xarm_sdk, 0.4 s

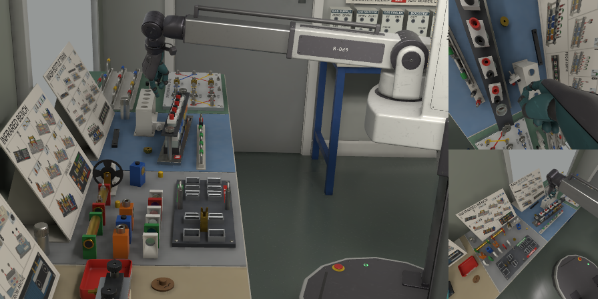R 806 21 176, -34 -74 -59, 61 31 -73, 0, tips 33 78 94, 29 110 116, 5 29 74, -8 26 69, -19 29 64. Base. Camera 61 2127 849, 23 -90 -38, -96 -26 3
arm.set_servo_cartesian([805.9, 21.2, 175.8, -128.6, 20.0, 139.9])
arm.set_gripper_position(0)
arm.move_thumb(32.8, 78.3, 94.3)
arm.move_index(28.6, 110.3, 115.9)
arm.move_middle(5.4, 28.6, 73.9)
arm.move_ring(-8.4, 26.0, 69.3)
arm.move_little(-19.1, 28.7, 63.9)
base.move(0.0, 0.0, 0.0)

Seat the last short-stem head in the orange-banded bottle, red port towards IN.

arm.set_servo_cartesian([782.0, 34.0, 185.2, -129.8, 17.6, 109.7])
arm.move_thumb(32.8, 78.2, 94.3)
arm.move_index(28.7, 110.3, 116.0)
arm.move_middle(5.5, 28.5, 74.3)
arm.move_ring(-8.7, 26.0, 68.7)
arm.move_little(-18.6, 29.1, 64.2)
base.move(-0.1, -0.1, 0.0)
